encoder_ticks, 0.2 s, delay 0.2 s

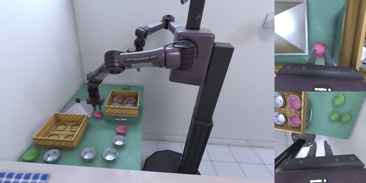R joints 121 52 -122 121 -74 12 125, 415 -225 287, 0 0 -100, 50 -87 0, 25. L joints 84 18 -126 58 -40 21 66, 604 123 72, 6 -24 -97, -97 -25 0, 25. Torso joints 846. Base. Camera 65 900 715, 26 -84 -47, -95 -32 3
3426,2645,658,3424,1200,2183,3472,25,3006,2248,610,2706,1591,2282,2794,25,846,0,0,2048

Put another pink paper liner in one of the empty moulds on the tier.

3426,2644,658,3423,1200,2184,3472,25,2990,2240,609,2687,1599,2280,2791,25,846,0,0,2048
